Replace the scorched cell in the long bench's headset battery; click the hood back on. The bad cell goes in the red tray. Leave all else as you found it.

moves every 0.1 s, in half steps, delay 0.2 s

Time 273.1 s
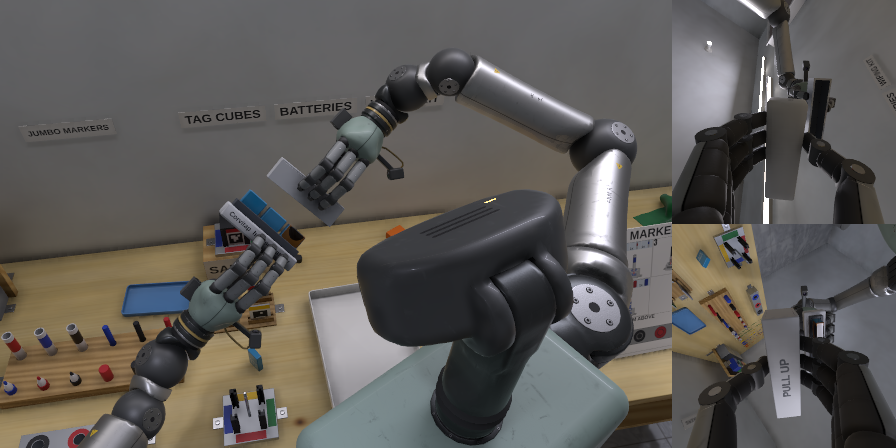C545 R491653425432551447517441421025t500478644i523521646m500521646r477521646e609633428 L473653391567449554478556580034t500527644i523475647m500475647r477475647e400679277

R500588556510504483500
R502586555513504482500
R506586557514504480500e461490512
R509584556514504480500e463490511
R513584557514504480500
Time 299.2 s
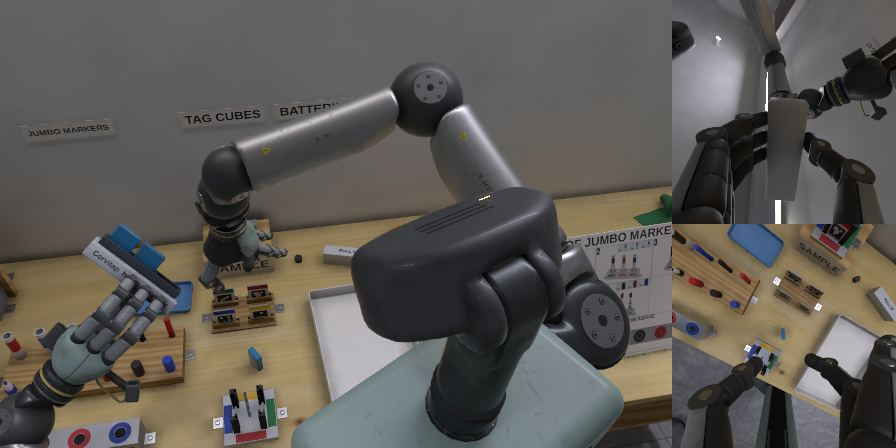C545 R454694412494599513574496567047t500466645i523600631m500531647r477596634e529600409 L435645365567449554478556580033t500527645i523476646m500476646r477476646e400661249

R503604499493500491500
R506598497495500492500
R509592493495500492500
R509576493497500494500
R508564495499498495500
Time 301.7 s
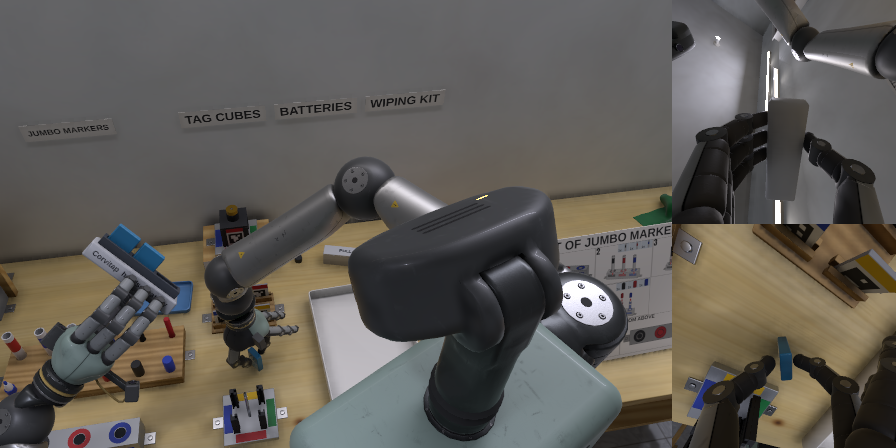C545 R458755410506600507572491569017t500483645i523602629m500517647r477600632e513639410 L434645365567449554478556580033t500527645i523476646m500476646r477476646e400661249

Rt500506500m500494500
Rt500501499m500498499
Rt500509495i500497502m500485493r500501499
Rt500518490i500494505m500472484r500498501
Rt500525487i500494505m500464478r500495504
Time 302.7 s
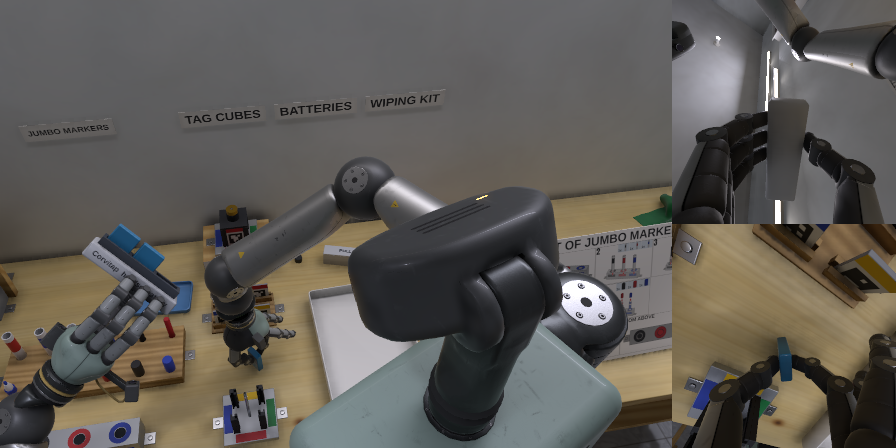C545 R458755410506600507572491569006t500488644i523593637m500512646r477589640e513638410 L434645365567449554478556580033t500527645i523476646m500476646r477476646e400661249

R503442502500502500500i500493504 Lt500465484m500519493r500517495
R505430503497508501500i500493504r500497502
R508432510492520505500i500493504r500495503
R509444512490530508500
R510456515489534507500i500496502r500498501
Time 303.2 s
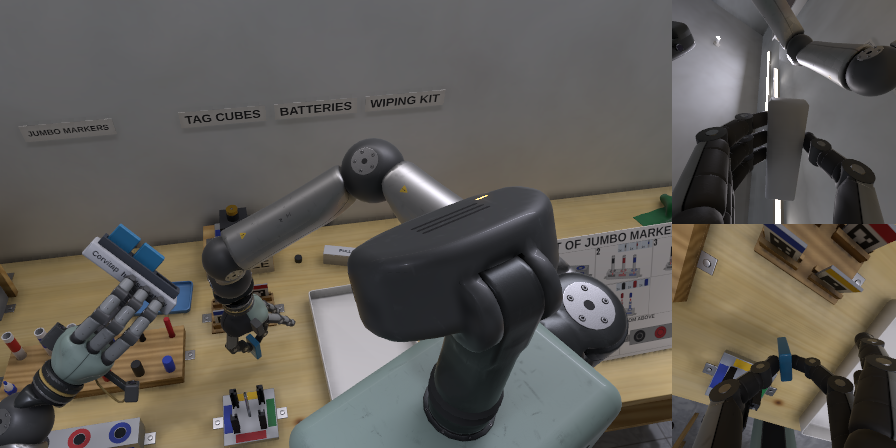C545 R458740411505600504577494564006t500488644i523582643m500512646r477587641e518629414 L434645365567449554478556580034t500527645i523476646m500476646r477476646e400661249

R511466513489534507500r500498501
R510470511489536507500
R510468511487536506500
R510466511487536506500
R510466511487534506500
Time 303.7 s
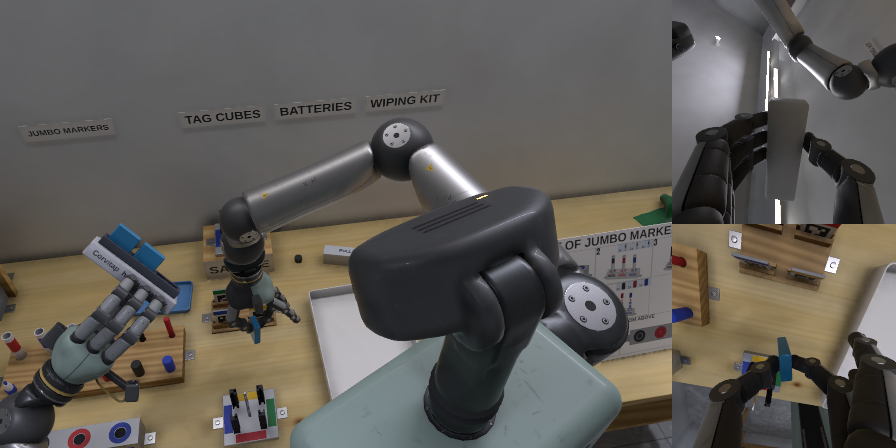C545 R460731414498600493594505535006t500488644i523578645m500512646r477583643e530627422 L434645365567449554478556580034t500527645i523476646m500476646r477476646e400661249

R511464509487534506500
R511462509485534505500
R511462509484534504500
R511462509484534504500
R510460506483532506500
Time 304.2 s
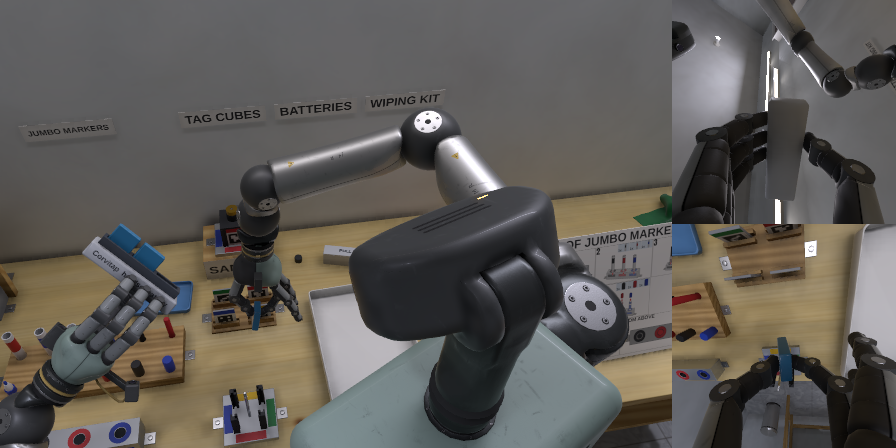C545 R462721417488598482599512502006t500488644i523578645m500512646r477583643e542627428 L434645365567449554478556580034t500527645i523476646m500476646r477476646e400661249

R511458504483532506500
R513456505484532504500
R513454505482532503500
R514452504479532504500
R515452502480530502500
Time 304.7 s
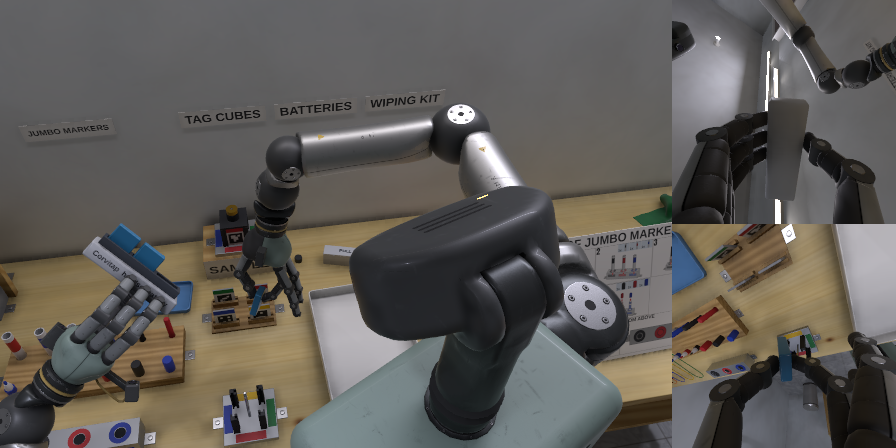C545 R464710418477593472594514469006t500488644i523578645m500512646r477583643e554628433 L434645365567449554478556580034t500527645i523476646m500476646r477476646e400661249

R515450502480530502500
R516450500479530504500
R519448500477530503500
R520446498476528502500
R522444499476528502500
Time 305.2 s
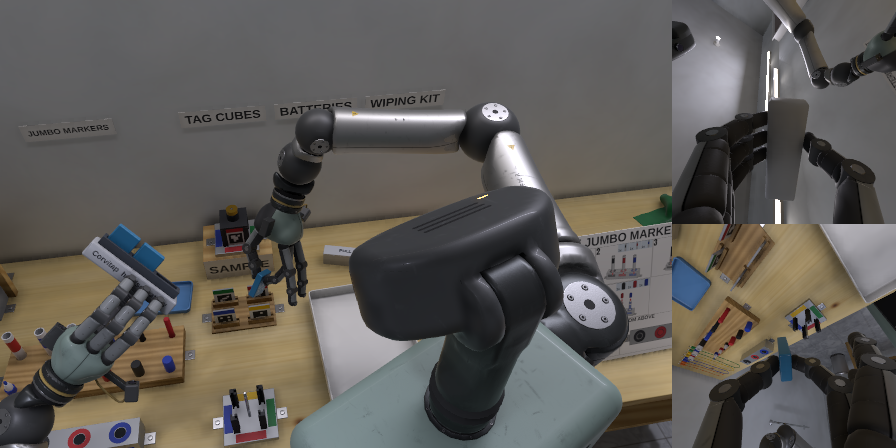C545 R467697419464586462580507441006t500488644i523578645m500512646r477583643e567630435 L434645365567449554478556580034t500527645i523476646m500476646r477476646e400661249

R523444497476526502500 L506498501
R523440497474526501500 L519500511
R525440494472526500500 L536502521
R527440493472524500500 L549506531
R530438492471524502500 L556508538
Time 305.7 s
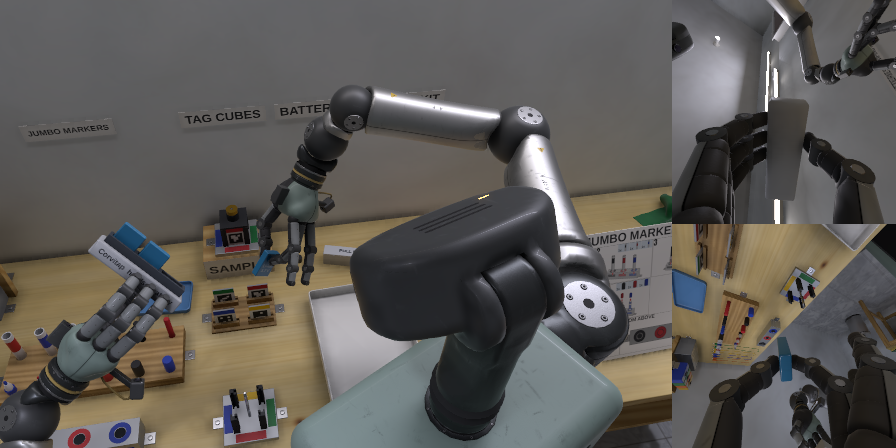C545 R472681418453575454563491422006t500488644i523578645m500512646r477583643e580632436 L438645368567449554478556580034t500527645i523476646m500476646r477476646e400662251

R532436493469524501500 L560508540
R536434491468522500500 L562508541
R538434487468520500500 L563510539
R540434484469518498500 L561510538
R542432481467518497500e553508489 L562510541
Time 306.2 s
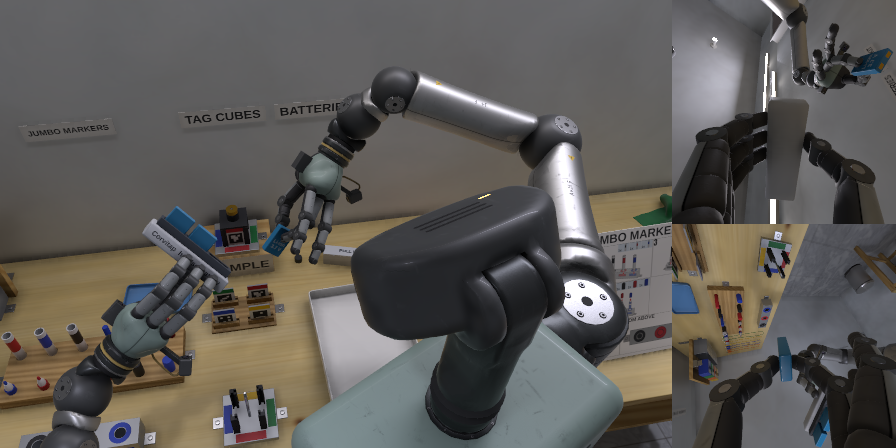C545 R481664416442561446545468416006t500488644i523578645m500512646r477583643e594636434 L453648379567449554478555580034t500527645i523476646m500476646r477476646e399670261

R543434482467516497500 L558508539
R542440483469512498500 L556508535
R538448483473510498500 L551508532502500501500e501522549
R531460483478508498500 L542506527
R523470485485504498500 L533504522
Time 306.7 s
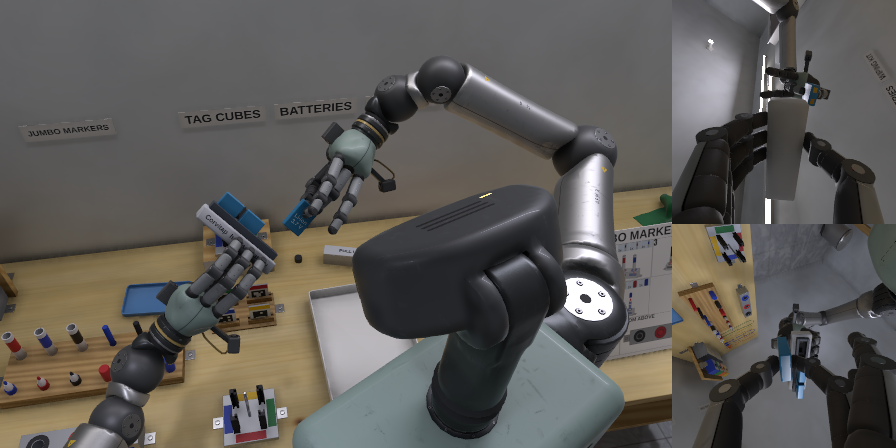C545 R491646411435545439532444424006t500488644i523578645m500512646r477583643e608639430 L468651389567449554478555580034t500527645i523476646m500476646r477476646e399678274

R511484490491502499500 L519502511
R503494495
hold
hold
hold
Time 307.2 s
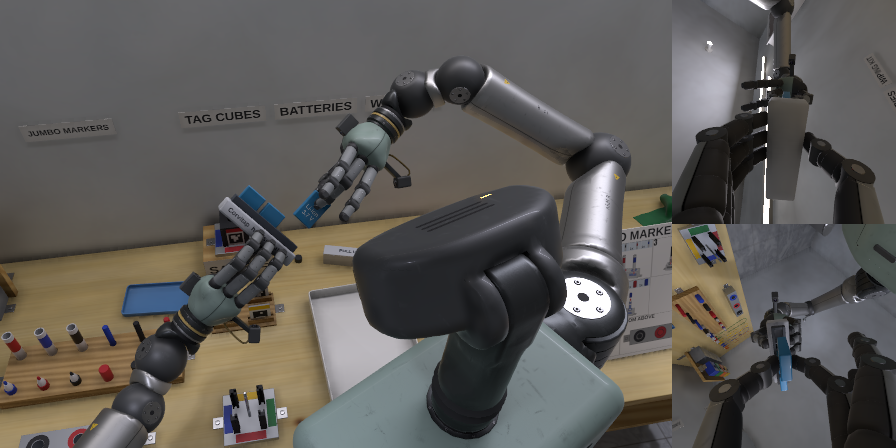C545 R494642410434541437530438428006t500488644i523578645m500512646r477583643e611640429 L473652393567449554478555580034t500527645i523476646m500476646r477476646e400680279

hold
hold
hold
R498498496 L498498496
hold
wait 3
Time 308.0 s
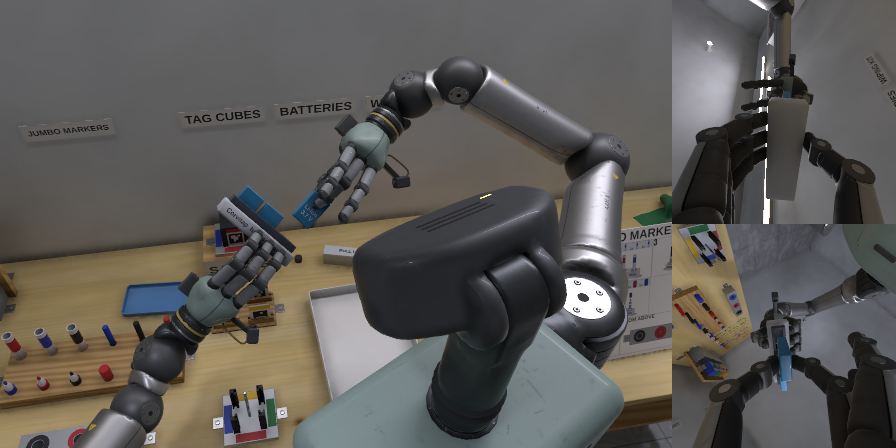C545 R494642410434541437530438428006t500488644i523578645m500512646r477583643e611640429 L472652393567449554478555580034t500527645i523476646m500476646r477476646e400680279

R493502491509502493500
R484504484516502489500
R478502478518502485500
R478504478516502484500
R480504479515504486500
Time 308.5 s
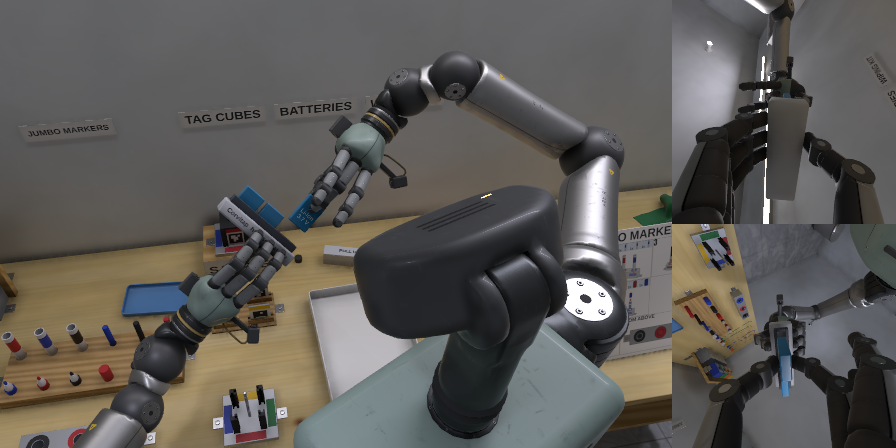C545 R491643407436551442525442422006t500488644i523578645m500512646r477583643e606636431 L472652393567449554478555580034t500527645i523476646m500476646r477476646e400680279

R483504481511504490500
R490498485506502494500
R493494491501500498500
R498496496496498507500
R499504497487496513500
